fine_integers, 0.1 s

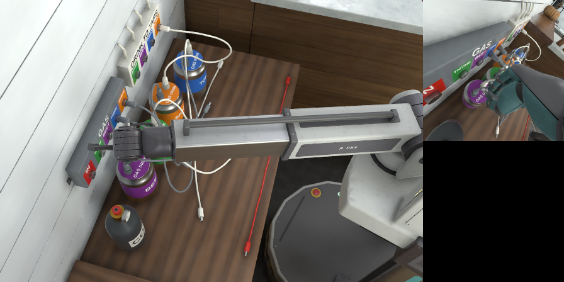R 681 412 1076, 5 22 -98, 46 -87 -17, 11, tips 13 34 122, 23 61 122, 5 60 122, -8 29 65, -17 32 56. Base. Camera 194 771 2155, 26 -42 -87, -85 -53 0
68136,41226,107637,-28569,-6864,-1455,1149,1348,3418,12164,2278,6139,12226,507,5994,12220,-831,2877,6478,-1670,3152,5623,0,0,0

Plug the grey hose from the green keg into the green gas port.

68888,41496,107322,-28569,-6851,-1448,0,1642,5418,11365,2171,5277,11985,501,4814,11636,-849,2889,6281,-1601,3120,5806,-8,-11,-1
